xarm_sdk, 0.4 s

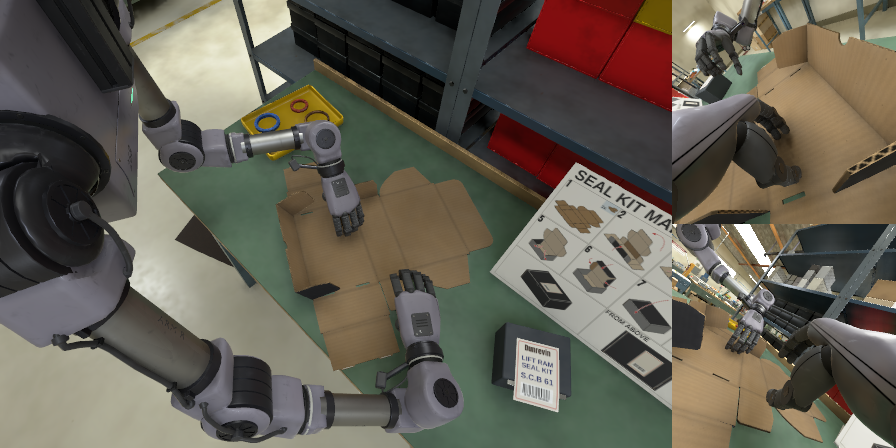R 430 -195 90, 12 69 -72, 13 71 70, 50, tips 15 14 124, 23 79 126, 5 80 125, -14 80 122, -35 80 110. L 362 56 17, 0 0 -100, -8 100 0, 50, tips 15 -14 124, 23 -79 125, 5 -79 125, -14 -80 122, -35 -80 109. Base. Camera 275 -452 841, 8 52 -85, 96 -26 -6
right.set_servo_cartesian([429.8, -195.1, 89.8, 135.9, -0.3, 170.0])
right.set_gripper_position(444)
right.move_thumb(15.3, 14.3, 124.2)
right.move_index(23.4, 79.4, 125.5)
right.move_middle(5.0, 79.5, 125.2)
right.move_ring(-13.7, 79.6, 121.7)
right.move_little(-35.0, 80.0, 109.5)
left.set_servo_cartesian([362.0, 56.2, 17.3, -179.9, 0.1, -175.2])
left.set_gripper_position(445)
left.move_thumb(14.8, -13.8, 124.1)
left.move_index(23.4, -79.0, 125.4)
left.move_middle(5.0, -79.1, 125.2)
left.move_ring(-13.7, -79.7, 121.9)
left.move_little(-34.9, -79.6, 109.5)
base.move(0.0, 0.0, 0.0)

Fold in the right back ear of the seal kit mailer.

right.set_servo_cartesian([429.2, -195.3, 56.8, 135.4, 0.0, 169.6])
right.move_thumb(15.3, 14.4, 124.2)
right.move_index(23.7, 79.6, 125.5)
right.move_middle(5.0, 79.6, 125.1)
right.move_ring(-14.0, 79.1, 121.7)
right.move_little(-35.4, 79.4, 109.4)
left.set_servo_cartesian([358.3, 59.4, 6.3, -180.9, -0.2, -175.3])
left.set_gripper_position(482)
left.move_thumb(14.0, -11.3, 123.9)
left.move_index(23.7, -79.5, 125.6)
left.move_middle(5.0, -81.4, 127.0)
left.move_ring(-14.0, -79.9, 121.9)
left.move_little(-35.4, -79.7, 109.5)
